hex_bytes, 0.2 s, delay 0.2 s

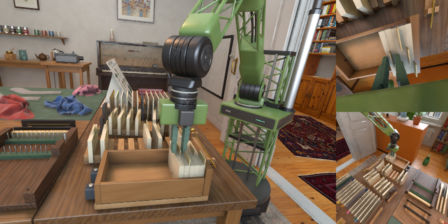R 45 249 426, 0 100 0, 98 0 17, 16. Base. Camera 346, 2 31 95, 100 -7 0

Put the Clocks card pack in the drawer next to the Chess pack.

A107DE7DB80580082DD75800800800
